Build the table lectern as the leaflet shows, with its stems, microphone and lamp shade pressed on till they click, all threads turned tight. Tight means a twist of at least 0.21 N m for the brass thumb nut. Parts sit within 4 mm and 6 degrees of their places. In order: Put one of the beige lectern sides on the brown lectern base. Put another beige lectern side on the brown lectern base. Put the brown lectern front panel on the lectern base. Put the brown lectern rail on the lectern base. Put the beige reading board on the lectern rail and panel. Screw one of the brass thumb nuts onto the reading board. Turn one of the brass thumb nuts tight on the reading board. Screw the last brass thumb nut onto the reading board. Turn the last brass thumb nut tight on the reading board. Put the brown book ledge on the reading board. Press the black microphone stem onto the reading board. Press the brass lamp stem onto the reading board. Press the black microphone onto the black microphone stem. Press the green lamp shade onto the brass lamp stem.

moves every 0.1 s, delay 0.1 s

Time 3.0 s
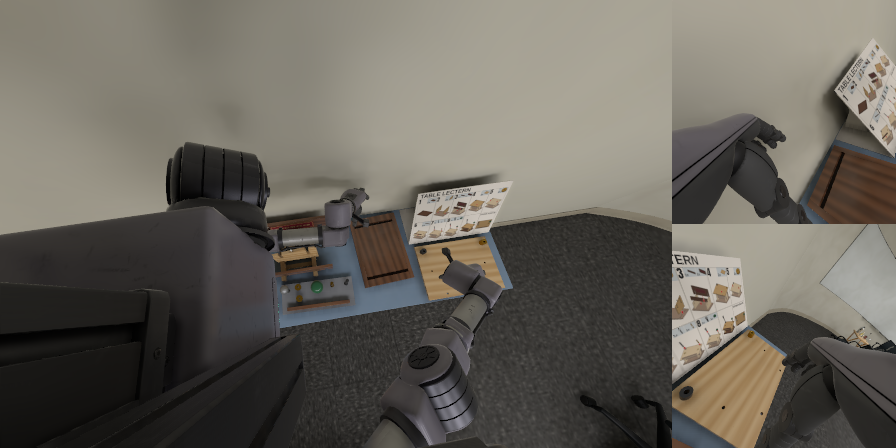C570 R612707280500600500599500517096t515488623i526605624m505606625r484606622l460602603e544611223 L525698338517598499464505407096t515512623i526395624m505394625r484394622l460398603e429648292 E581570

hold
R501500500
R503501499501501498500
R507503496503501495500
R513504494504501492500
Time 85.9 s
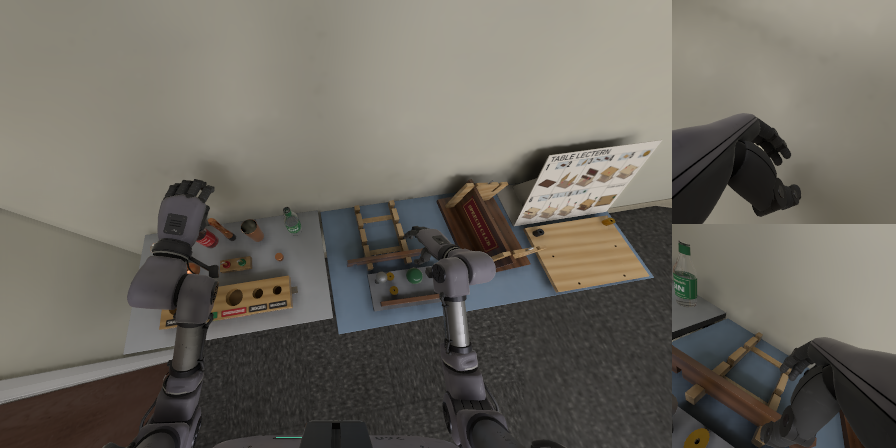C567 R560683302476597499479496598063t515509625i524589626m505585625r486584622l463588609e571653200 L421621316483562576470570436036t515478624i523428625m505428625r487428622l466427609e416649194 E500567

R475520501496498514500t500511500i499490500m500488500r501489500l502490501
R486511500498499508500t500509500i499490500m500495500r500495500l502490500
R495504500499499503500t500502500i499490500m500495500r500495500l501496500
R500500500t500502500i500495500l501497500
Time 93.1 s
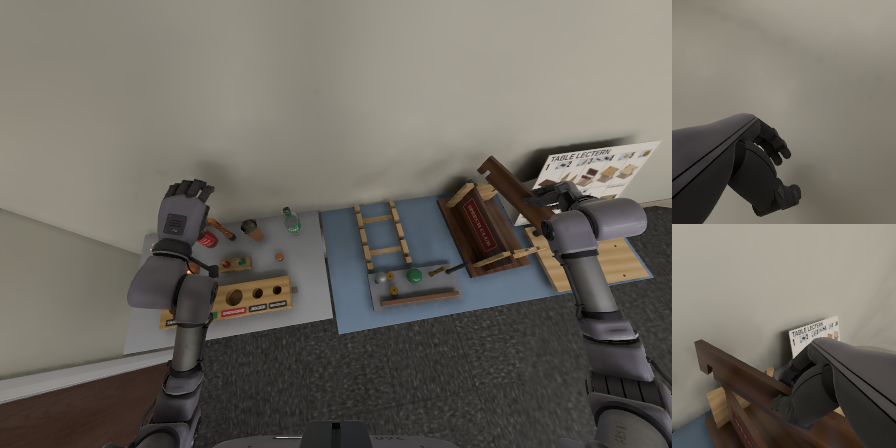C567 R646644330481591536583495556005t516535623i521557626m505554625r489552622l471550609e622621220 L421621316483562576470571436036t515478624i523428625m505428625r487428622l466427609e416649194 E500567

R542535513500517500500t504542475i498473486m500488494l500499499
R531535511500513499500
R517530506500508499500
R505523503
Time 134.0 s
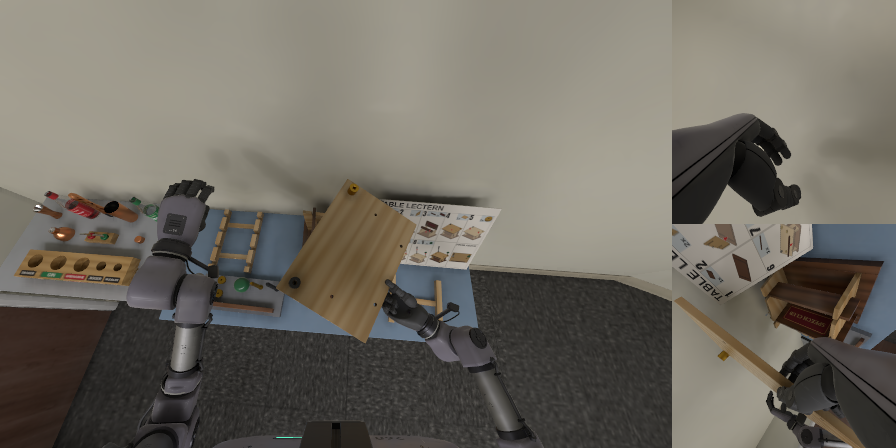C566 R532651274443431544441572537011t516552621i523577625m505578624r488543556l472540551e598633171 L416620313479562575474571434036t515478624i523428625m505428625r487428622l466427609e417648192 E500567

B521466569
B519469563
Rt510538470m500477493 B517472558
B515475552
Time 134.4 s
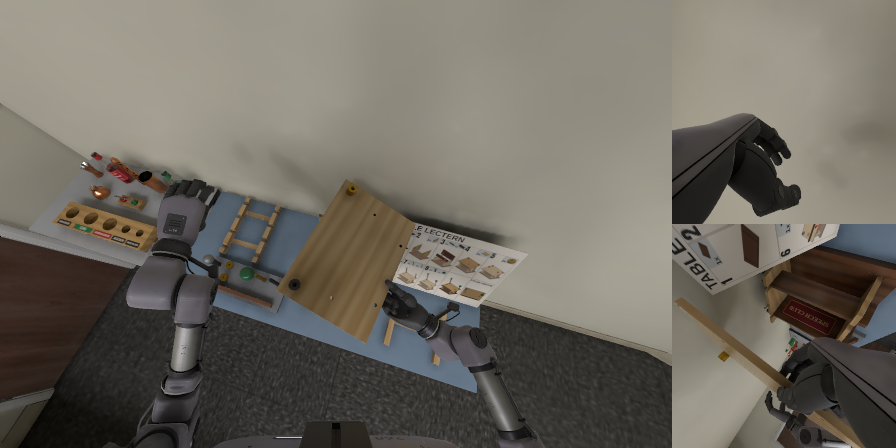C566 R533652279442431543442572537011t516552621i523577625m505578624r488543556l472540551e599634176 L417621318479562575474571434036t515478624i523428625m505428625r487428622l466427609e418649196 E500567

B513478545
B511482537
B509485530
R499498501501500503500 B507488523
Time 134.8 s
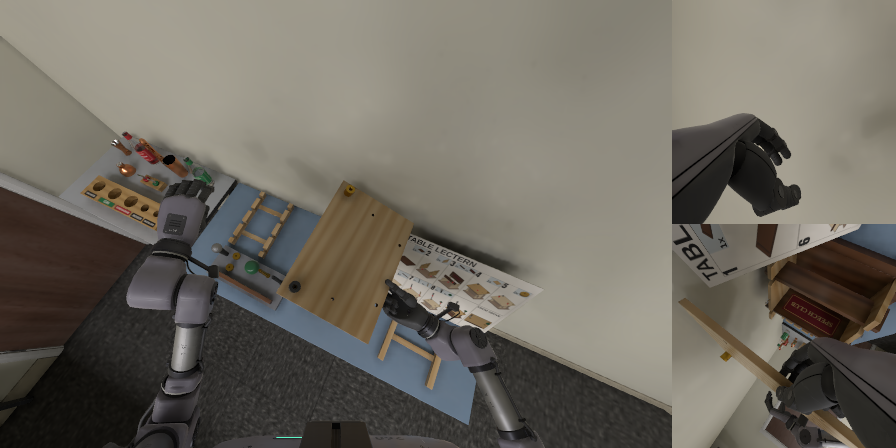C567 R532650269443431545443572539011t517551621i523577625m505577624r488543556l472540551e594633164 L417620312481562576472571435036t515478624i523428625m505428625r487428622l466427609e414648191 E500567

B504492515
R499498500502500503500 B502497507
R498498500
R498498501502500503500
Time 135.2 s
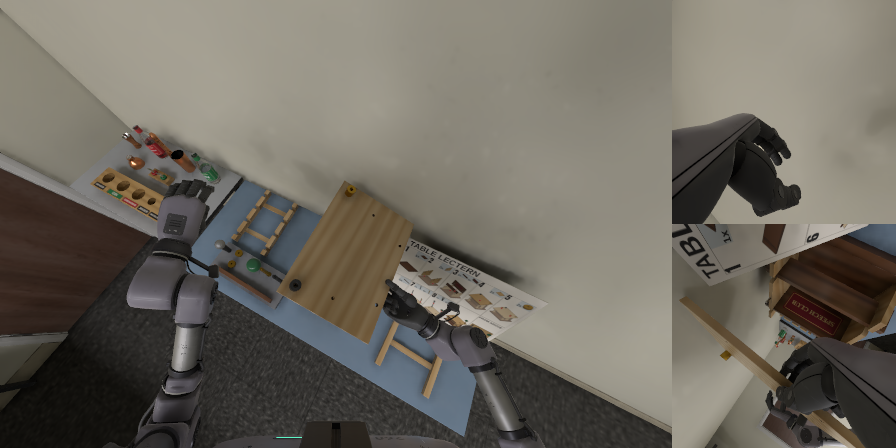C567 R536650272445431547443572540011t517552621i523577625m505577624r488543556l472540551e597632165 L422620317482562576471570435036t515478624i523428625m505428625r487428622l466427609e417648195 E500567

hold
hold
hold
R497507503
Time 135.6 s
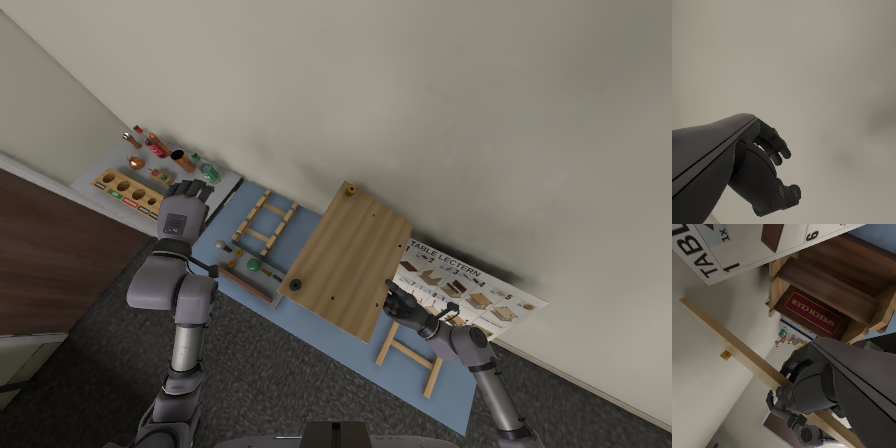C567 R537650272445430547443572540011t517551621i523577625m505577624r488543556l472540551e597632166 L422620317482562576471570435036t515478624i523428625m505428625r487428622l466427609e417648195 E500567

R494517504503499501500
R492525505504499501500
R493530506504499501500
R496536506504499500500
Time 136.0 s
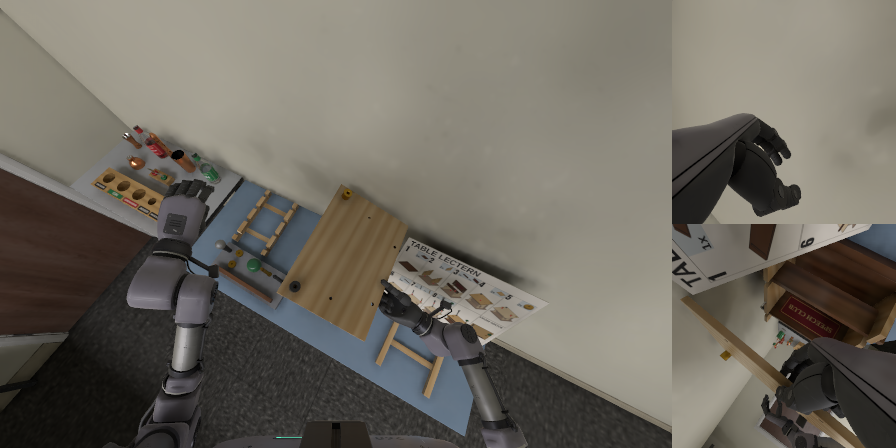C567 R534661273444430544443571541011t517552621i523577625m505577624r488543556l472540551e588639168 L422620317482562576471570435036t515478624i523428625m505428625r487428622l466427609e418648195 E500567

R499538504504498500500
R502536502504498500500
R504531501
R505524500503500501500
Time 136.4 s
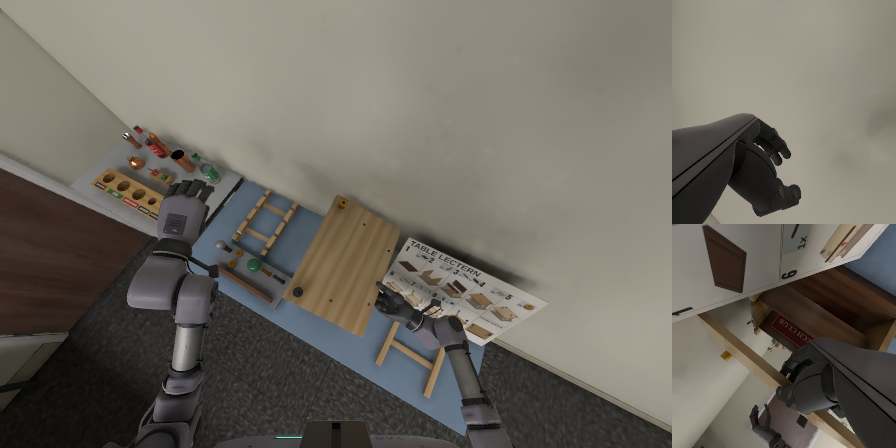C567 R535677274441430541444572542011t517552621i523577625m505577624r488543556l472540551e582644176 L422620317482562576471570435036t515478624i523428625m505428625r487428622l466427609e418648195 E500567

R504519500503500501500
R500517501
R497516503
R495514503
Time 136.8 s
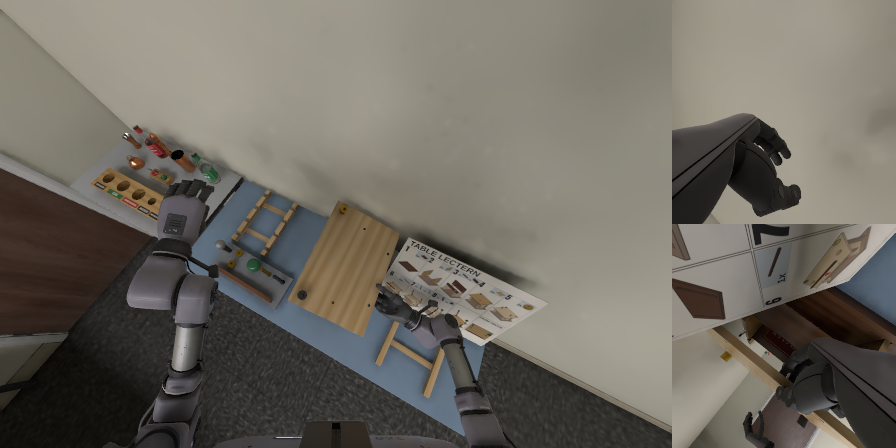C567 R535686274440430540445572542011t517552621i523577625m505577624r488543556l472540551e580647182 L422620317482562576471570435036t515478624i523428625m505428625r487428622l466427609e418648195 E500567

R496511503
R497505501
R499500501
hold
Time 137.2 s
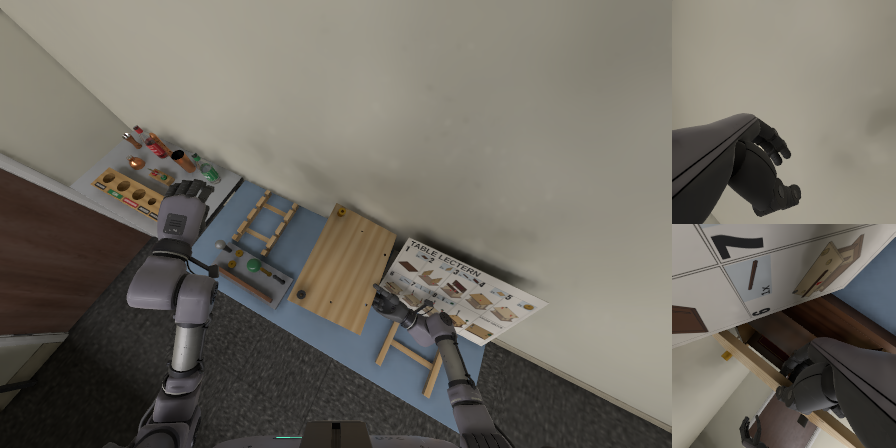C567 R534689274440430540445572542011t517552621i523577625m505577624r488543556l472540551e578648184 L422620317482562576471570435036t515478624i523428625m505428625r487428622l466427609e418648195 E500567

hold
hold
hold
R499498500t508538469
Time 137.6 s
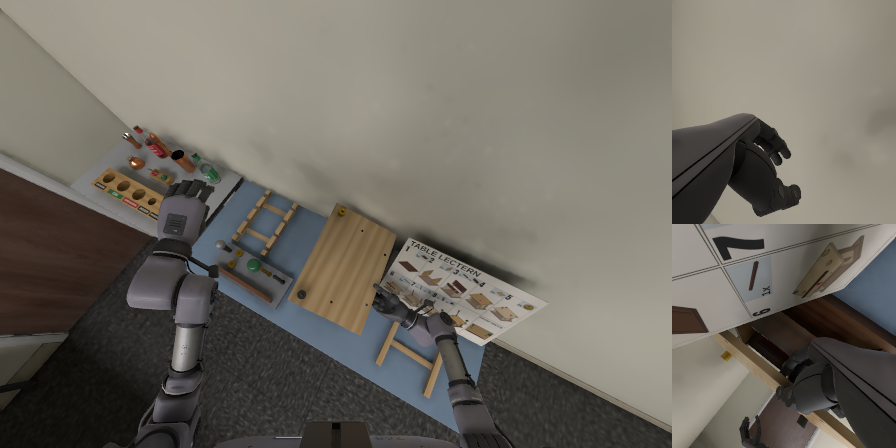C567 R535689275440430540445572542011t517552621i523577625m505577624r488543556l472540551e578648184 L422620317482562576471570435036t515478624i523428625m505428625r487428622l466427609e417648195 E500567

hold
hold
R500498501
hold
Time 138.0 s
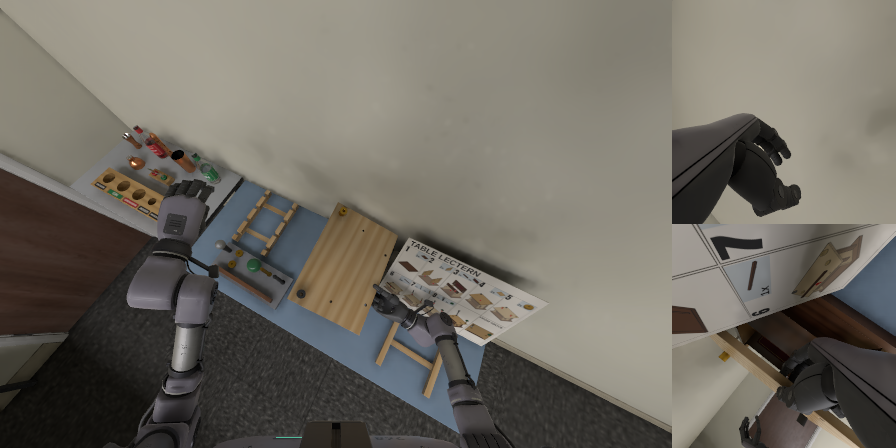C567 R535689274440430540445572542011t516552621i523577625m505578624r488543556l472540551e578648184 L422620317482562576471570435036t515478624i523428625m505428625r487428622l466427609e417648195 E500567

R499498501501499502500
hold
R499499501501498503500
R499500501
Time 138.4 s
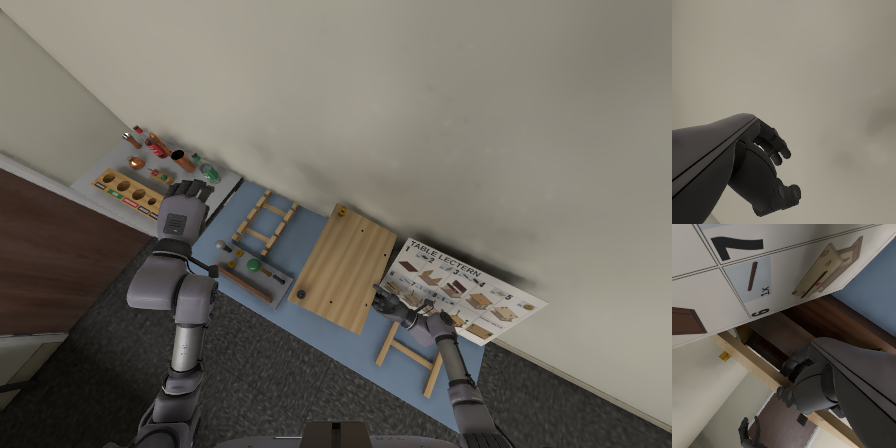C567 R535690274440431540444572541011t516552621i523577625m505578624r488543556l472540551e578648184 L422620317482562576471570435036t515478624i523428625m505428625r487428622l466427609e417648195 E500567

R498500502501499502500
R498500501
R499500501
R499501501
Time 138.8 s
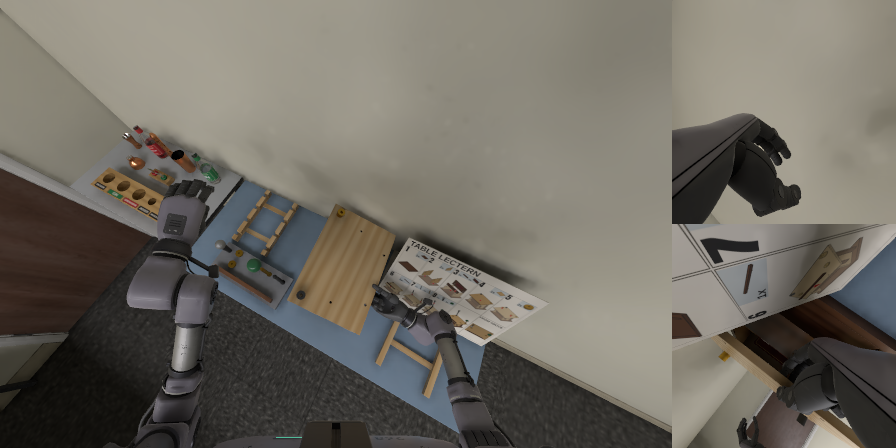C567 R534691275439431540444573540011t516552621i523577625m505578624r488543556l472540551e578648186 L422620317482562576471570435036t515478624i523428625m505428625r487428622l466427609e418648195 E500567

R498502502
R498503501
R498504501
R497505502
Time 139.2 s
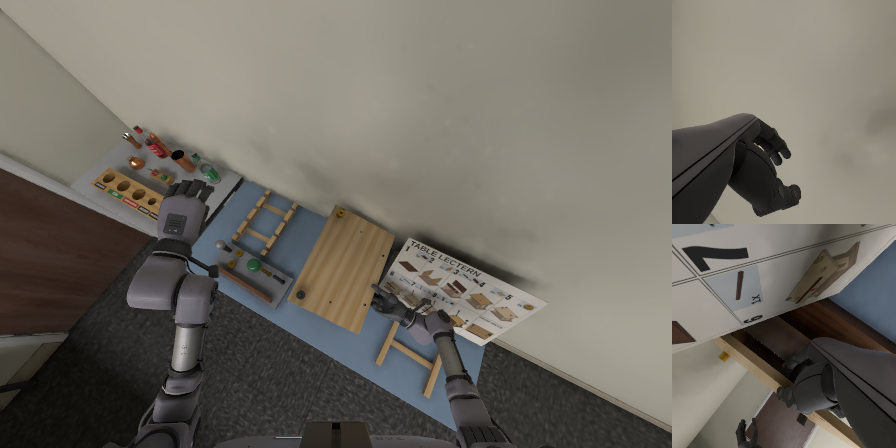C567 R534693275439431540444573540011t516552621i523577625m505578624r488543556l472540551e577649187 L422620317482562576471570435036t515478624i523428625m505428625r487428622l466427609e418648195 E500567

R497506502
R497506501
R497506501
R498503501
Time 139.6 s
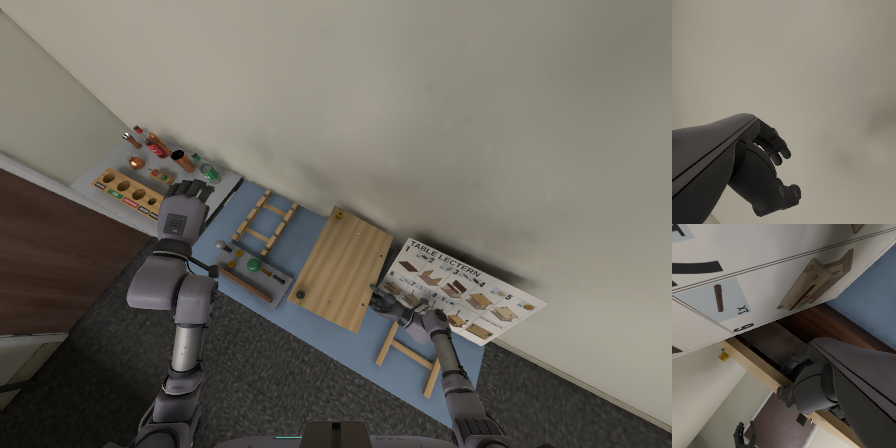C567 R533697275439431540444572540011t516552621i523577625m505577624r488543556l472540551e575650191 L422620317482562576471570435036t515478624i523428625m505428625r487428622l466427609e418648195 E500567

hold
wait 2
Lt500504501i500495501m500498500r500501499
Lt500514502i501485502m500489501r501513493l501506499
Rt509539468i498479496 Lt500525501i502474501m500477502r502527477l504521490
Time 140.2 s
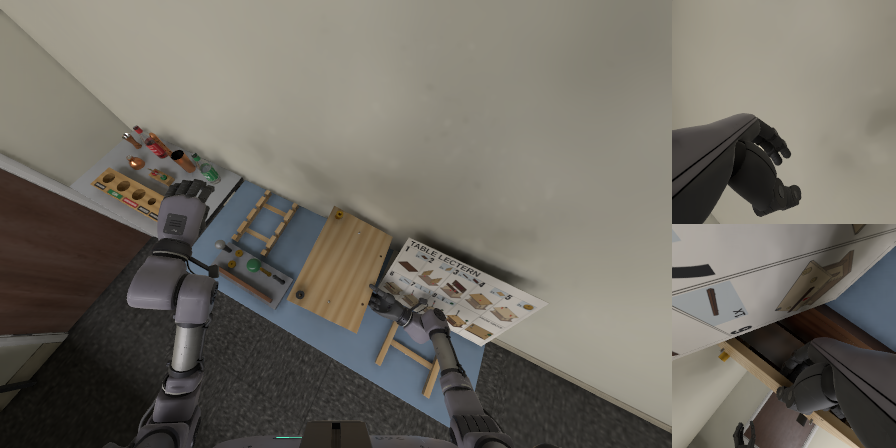C567 R533697275440431540444572540011t516551621i523577624m505577624r488543556l472540551e575650191 L422620317482562576471571435040t515480624i523425626m505427625r487429621l467427609e418648195 E500567

Lt500528498i503474498m500471500r502530458l507536469
Lt500521497m500476499r501518454l505527458
Li501491498r500506472l502513463
Lt500505499r500499487l500502481
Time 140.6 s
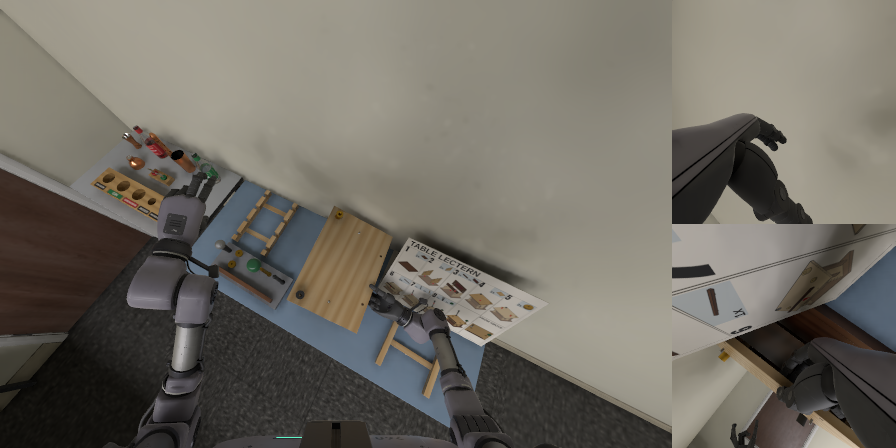C567 R533697275440431540444572540011t516551621i523577625m505577624r488543556l472540551e575650191 L422620317482562576471571435096t515509624i526397625m505396626r489460575l473463573e417648195 E500567

Lr500500495l500500492
Lr500500496
hold
R499501500500500500500t507532478i499484498m500483496 L500501499t500498500i499505501m500502499l500500499
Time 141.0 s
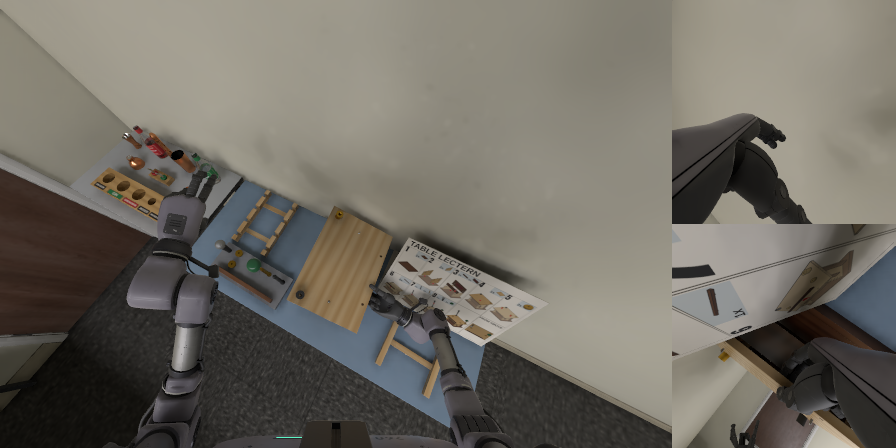C567 R533697275440431540444572540011t516551621i523577625m505577624r488543556l472540551e575650191 L422620317482562576471571435096t515512623i526394624m505394626r489460567l473463560e417648195 E500567

R500502500t502512494i500494500m500494499 L502510492497497497500t500495501i499508501m500505499
Rt500500499i500501500m500501500 L503521485493494493500t500492501i499511501m500508500
R500502499t500500499m500502500 L503531480489491490500t500490501i499510500m500510500
Rt500501499i500502500m500503500 L501540478486488488500t500489501i499511500m500511501
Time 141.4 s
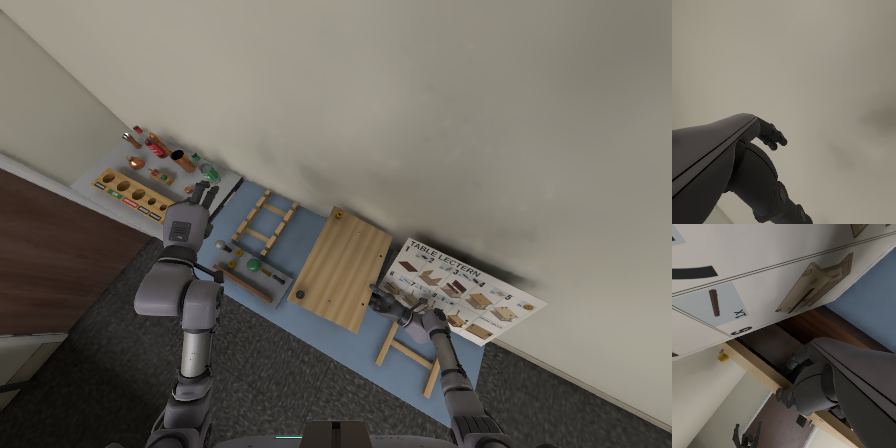C567 R533697276439431540444573540015t516548622i523578625m505577624r488543556l472540551e575650191 L423628311482571568483566427086t515504624i525406626m505402625r489460566l473463560e427650190 E500567

Rt500501499 L499547478485485486500t500489500i499511500m500511500
Rt500500499i500503500m500504500 L495554478483482484500t500489500i499511500m500511500
R500501500t500490500i501507500m500507500r500499503l500499502 L491556481484480484500t500489500i499511500m500511500
R500501500499501500500t499480501r500499505l501498505 L488556485484479485500t500489500i499510500m500511500
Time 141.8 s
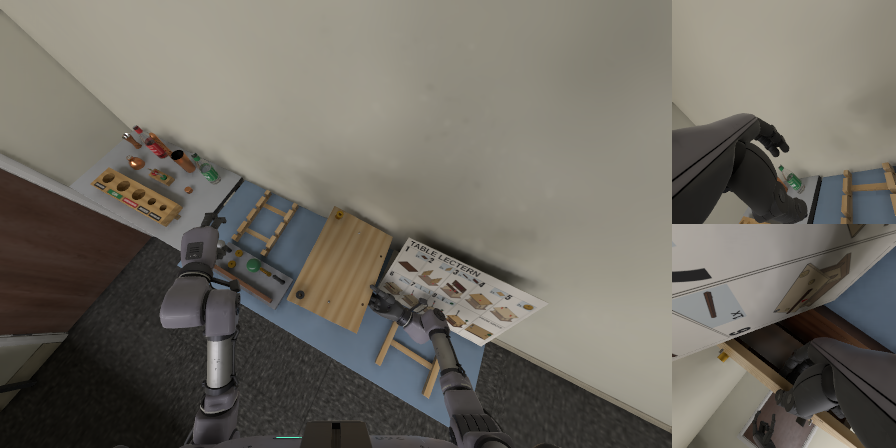C567 R533697275439431540444572540019t516546622i523580625m505580625r488543556l472540551e575650191 L422648302486586549511551415062t515493624i524418625m505414625r489460566l473463560e439650184 E500567

R501502497496503499500t499474502m500504501r500499505l501498506 L486558488485478486500t500489500i500505500m500511500
R502504493492504498500i500500501m500500501r500499506l500499505 L483557492486477487500t500497500i500503500m500505500
R507506488488503494500t500489501i500499500r500499505l500500504 L480558495487476489500t500497500m500504500
R514504485486501489500i500498500m500498500r500499504 L478556499487476491500t500501500m500501500
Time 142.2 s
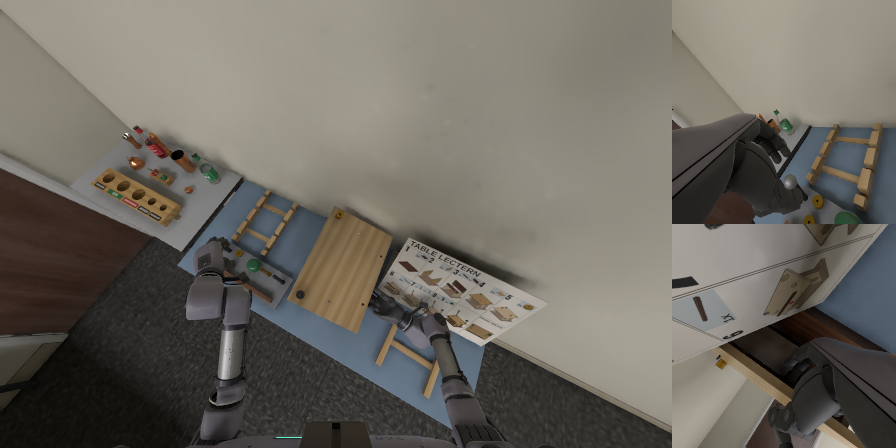C567 R534699273438439549449579534049t515521624i524585625m505585625r489541563l473538558e576648184 L414676296493597523553523418043t515483625i523425625m505425625r489460566l473463560e441651185 E500567

R521495482485499484500i500497500m500497500r500499503 L476555503488476492500t501491499i500505499m500505499r500500499l500500499
R523484481484498481500i500497500m500497500 L473553506490477494500t500499500i500501500m500501500r500500499l500499500
R521470485486499482500i500497500m500497500 L472549508491479496500t500496500i500502500m500502500
R518459492490500485500i500497500m500497500 L474542510493481497500t499502500i500498500m500498500r500500501
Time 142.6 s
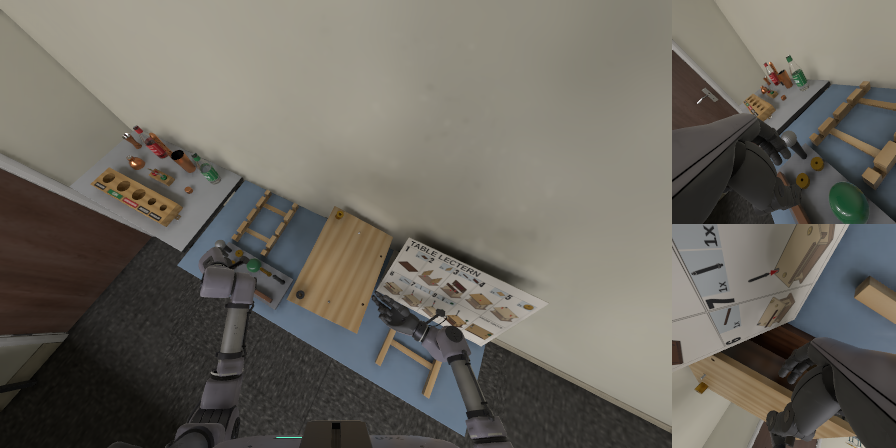C567 R543694266425469558471595514048t515519624i524581625m505582626r489540566l473538559e587637166 L404699297499600506578505438037t515479624i523428625m505427625r489460565l473462559e436652198 E500567

R515454497498497484500i500497500m500497500 L477532512495485498500r500500501
R515457499505494481500i500497500m500497500 L481523511496489499500t500501500
R515472501512489478500i500497500m500497500 L489512506497494500500
R514488502517486477500i500497500m500497500 L497504502l500501500
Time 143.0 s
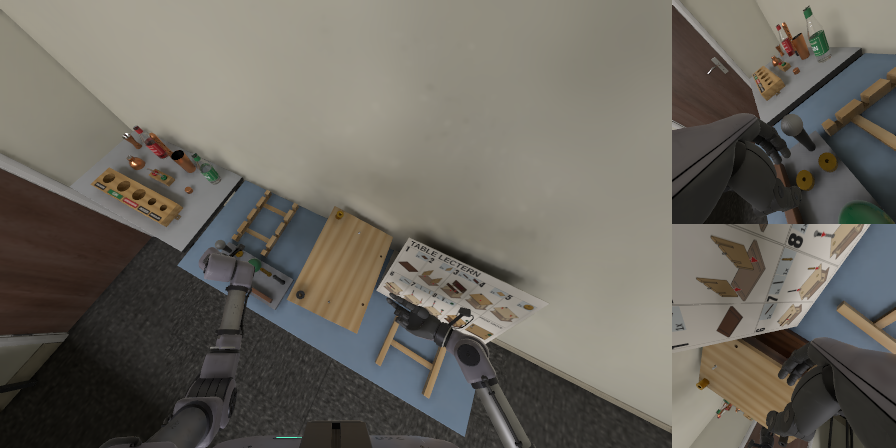C567 R548679265416487553493599514045t515519624i523578625m505579626r489540566l473538559e597628160 L396710301501600500588500452039t515480624i523427625m505426625r489460566l473462560e433652207 E500567

R513497502519484477500i500497500m500497500
R513499501519483477500i500497500m500497500
R514499502519483476500
R514498502518483476500
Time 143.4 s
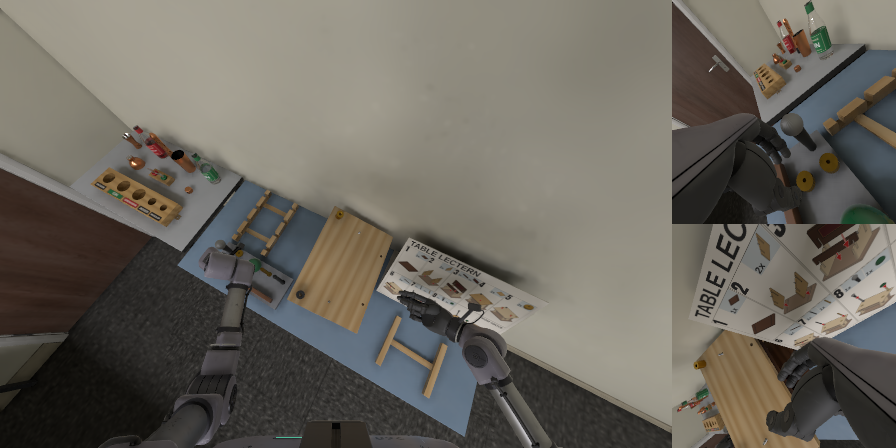C567 R555678265404510527522586546040t515519624i523575625m505575625r489540566l473538559e608623163 L396710301500600500588500452039t515480624i523426625m505426625r489460566l473463560e433652209 E500567

R512498501517483476500
R512498501516482475500
R511498501515482475500
R511498501515482475500
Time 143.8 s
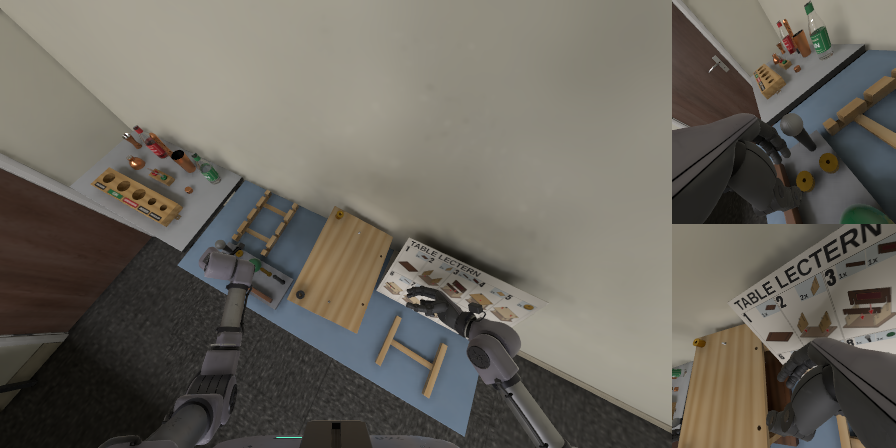C567 R559679265407537510533564569040t515519624i523574625m505574625r489540566l473538559e611620164 L396710301500600500588500452039t515480624i523426625m505426625r489460566l473463560e433652209 E500567

R511498501514482474500
R511498501512483474500
R511498501512483474500
R510499500511482474500
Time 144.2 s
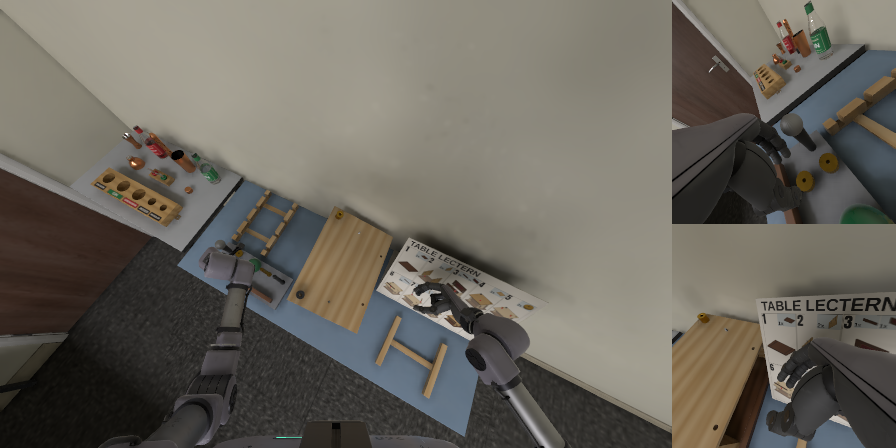C567 R566679265431572497530532590040t515519624i523574625m505574625r489540566l473538559e610621164 L396710301500600500588500452039t515480624i523426625m505426625r489460566l473463560e433652209 E500567

R510499500509482472500
R509499500507483472500
R510500500506483472500
R510500500505482472500
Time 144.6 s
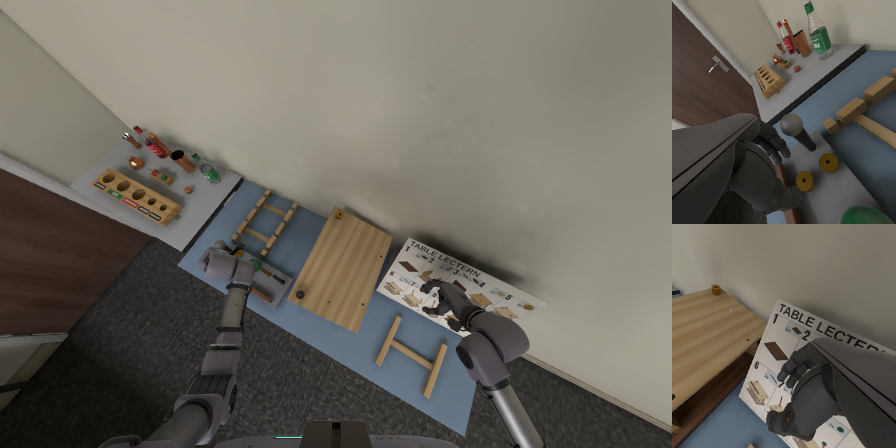C567 R572680264467594493513512598040t515519624i523574625m505574625r489540566l473538559e597630162 L396710301500600500588500452039t515480624i523426625m505426625r489460566l473463560e433652209 E500567

R509500499503484473500
R508500499501486475500
R507501499500488479500
R505501499500491484500
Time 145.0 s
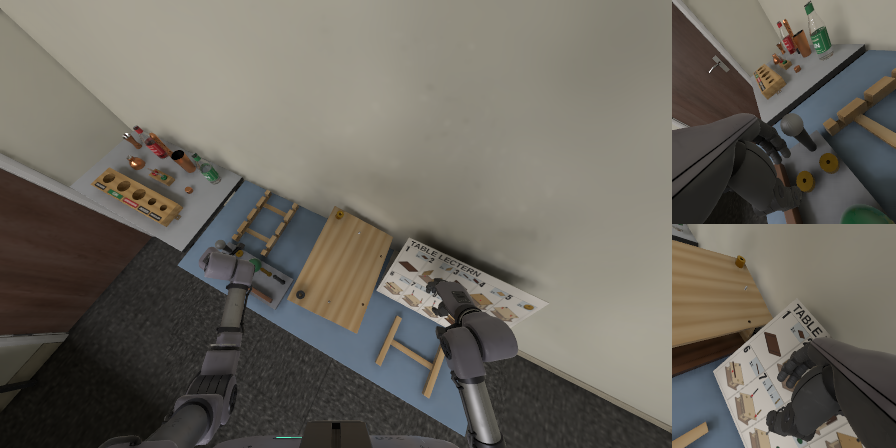C567 R577680264504600493495507600040t515519624i523574625m505574625r489540566l473538559e576639163 L396710301500600500588500452039t515480624i523426625m505426625r489460566l473463560e433652209 E500567

R503500499499495491500
R501500500
hold
hold
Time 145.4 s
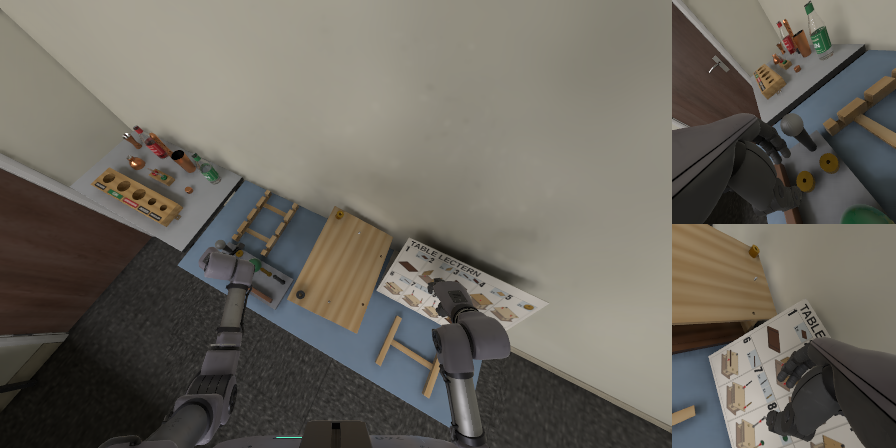C567 R578680264512599493492508599040t515519624i523574625m505574625r489540566l473538559e571641164 L396710301500600500588500452039t515480624i523426625m505426625r489460566l473463560e433652209 E500567

hold
hold
R500501500
hold
R500501500501500500500
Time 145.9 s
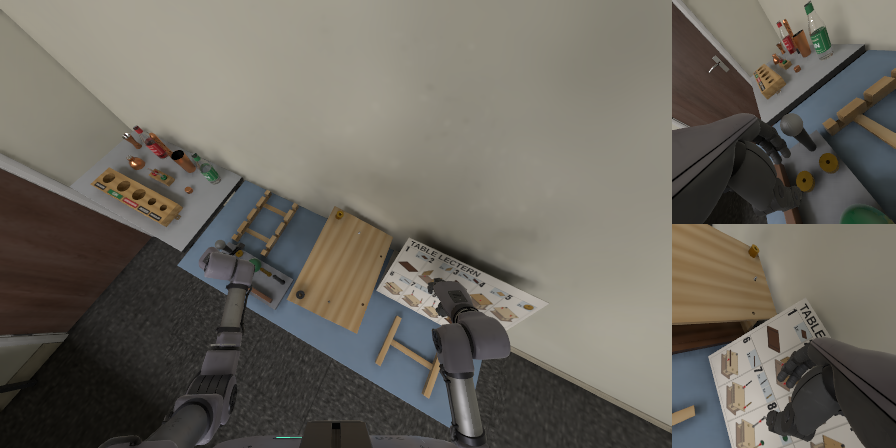C567 R578680264512599493492508599040t515519624i523574625m505574625r489540566l473538559e570641164 L396710301500600500588500452039t515480624i523426625m505426625r489460566l473463560e433652209 E500567

hold
hold
hold
L499510500
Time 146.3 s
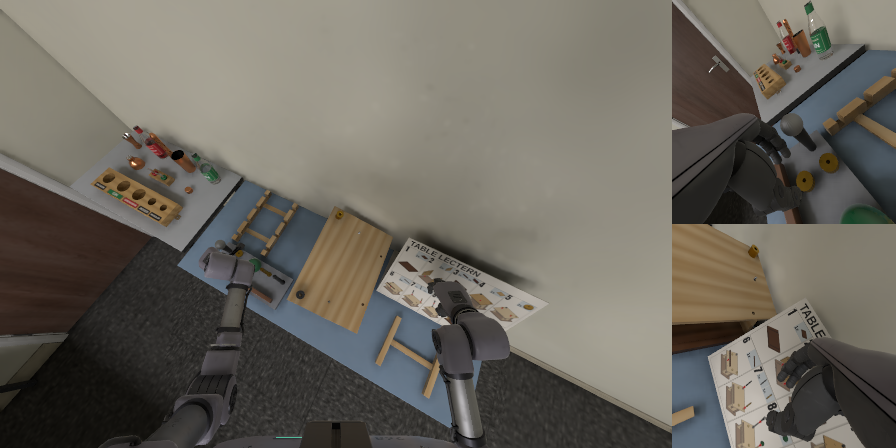C567 R578680264512599494492507599040t515519624i523574625m505574625r489540566l473538559e570641163 L396710301500600500588500452039t515480624i523426625m505426625r489460566l473463560e433652209 E500567

L499521500
L500525500
L500522501501500500500
L500519500
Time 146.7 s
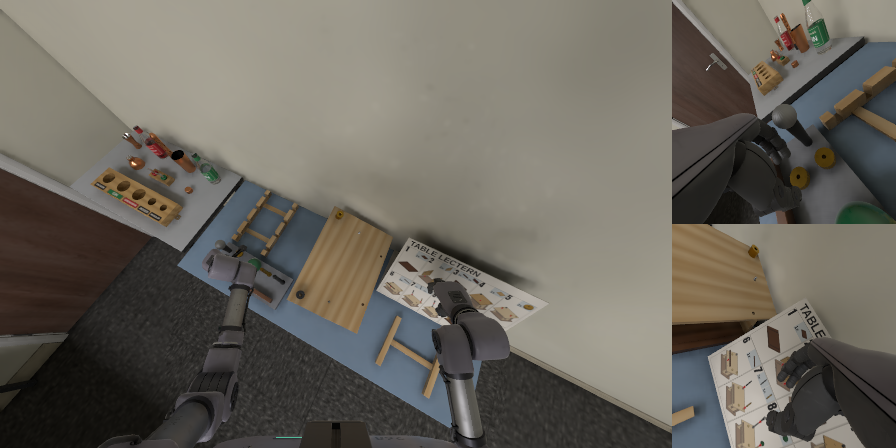C567 R578680264512599494492507599040t515519624i523574625m505574625r489540566l473538559e570641163 L396718301500600500588500452039t515480624i523426625m505426625r489460566l473463560e434652211 E500567

L500515499
L500511500
L499508501
L500504500
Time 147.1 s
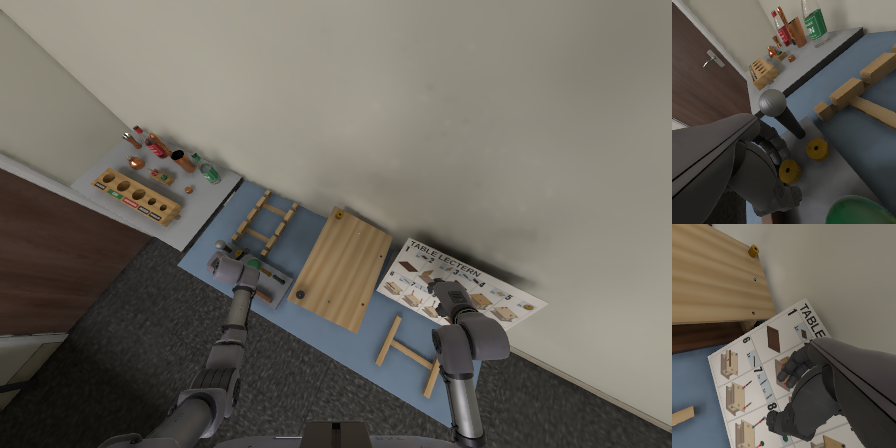C567 R578680264512599494492507599040t515519624i523574625m505574625r489540566l473538559e570641163 L396724301500600500588500452039t515480624i523426625m505426625r489460566l473463560e434652212 E500567

L500501500
L500501499
hold
Lt500498500i500501500m500501500
Lt500495500i500504500m500504500
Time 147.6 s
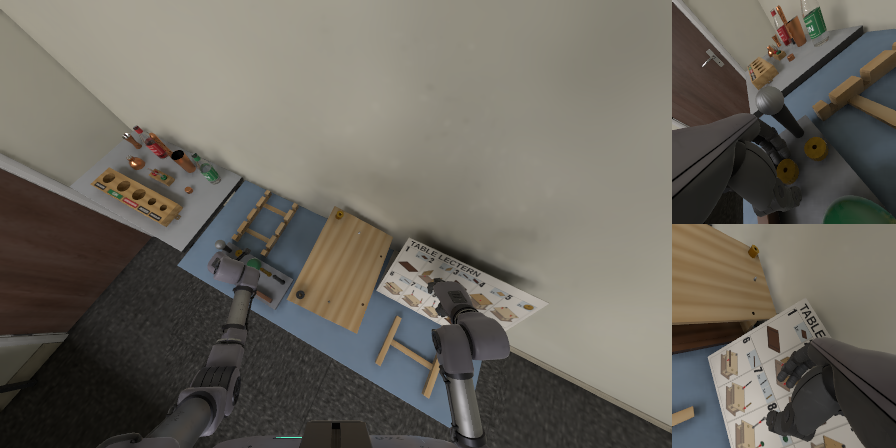C567 R578680264512599494492507599040t515519624i523574625m505574625r489540566l473538559e570641163 L396725301500600500588500452039t515480624i523426625m505426625r489460566l473463560e434652212 E500567

hold
Lt500495500i500504500m500504500
Lt500495500i500504500m500504500
Lt500495500i500504500m500504500
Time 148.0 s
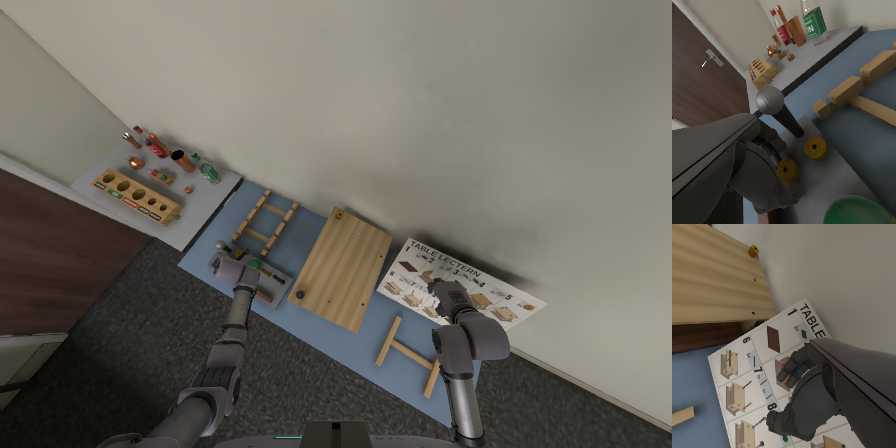C567 R578680264512599494492507599040t515519624i523574625m505574625r489540566l473538559e570641163 L396725301501600500588500452032t515477625i522431625m505430625r489460566l473463560e434652212 E500567

Lt500495500i500504500m500504500
Lt500494499i500504500m500504500
Lt500498499i500499500m500504500
Lt500497499i500501500m500499500
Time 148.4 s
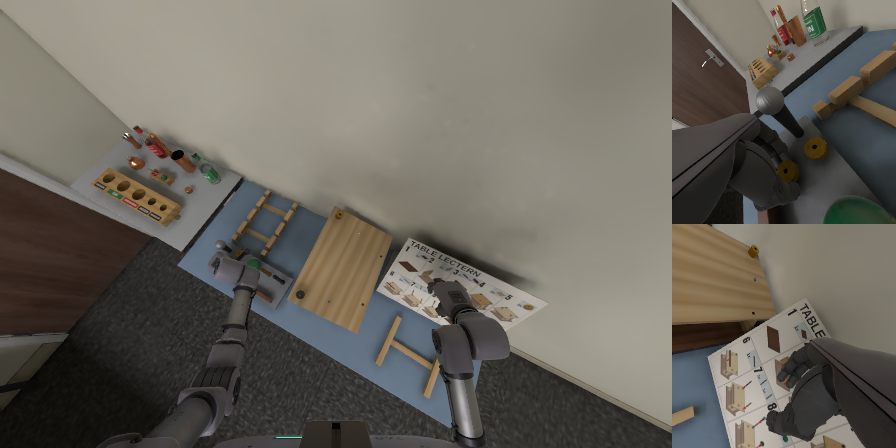C567 R578680264512599494492507599040t515519624i523574625m505574625r489540566l473538559e570641163 L396725301501600500588500452026t515475625i522434625m505435625r489460566l473463560e434652212 E500567

Lt501485496i500506498m500505498r500500498l500499499
Lt503472491i499513496m500511495r500500497l500500497
L500500500t504464486i499517494m500517493
L500497500t504466486i499517494r500500497l500500497
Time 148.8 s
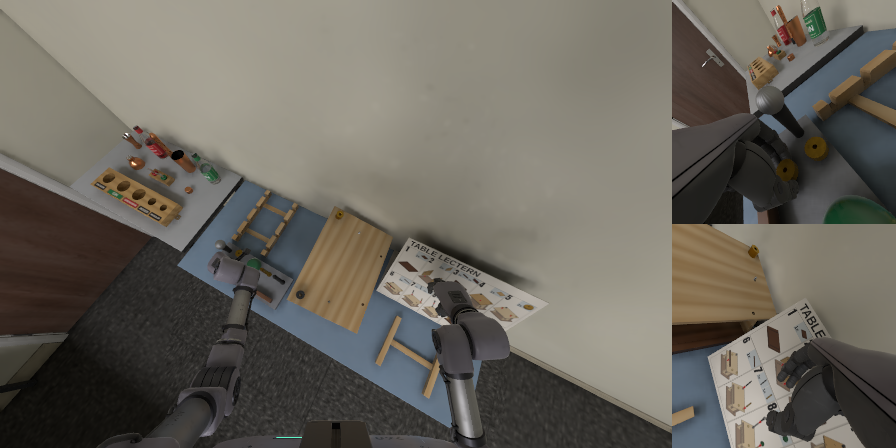C567 R578680264512599494492507599040t515519624i523574625m505574625r489540566l473538559e570641163 L396725301500600500588500452022t515472624i522434625m505435625r489460564l473462558e434652212 E500567

L500492500i499518494m500517493r500500497l500500498
L500487500m500517492l500500498
L499484501t505468487r500500497l500500498
L499477501
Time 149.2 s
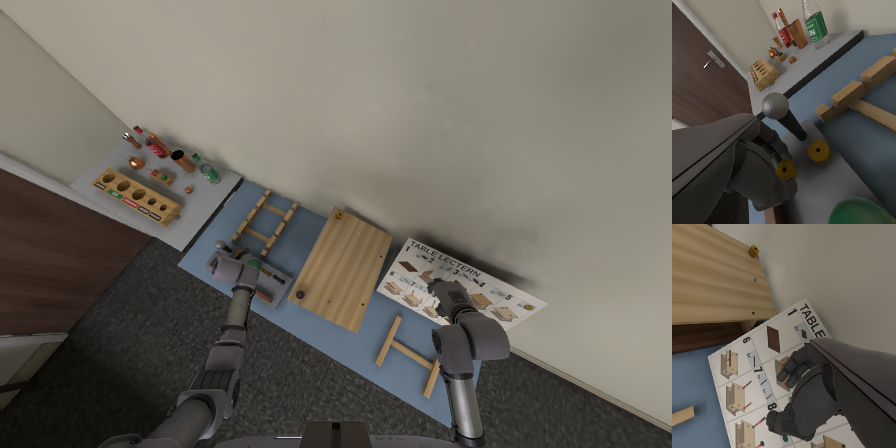C567 R578680264512599494492507599040t515519624i523574625m505574625r489540566l473538559e570641163 L396721301500600500588500452021t514471624i522434625m505435625r489460561l473463555e434652211 E500567

L499469501r500499497l500499498
L500464500
L501462500
L501465500t506468486r500499498l500499498
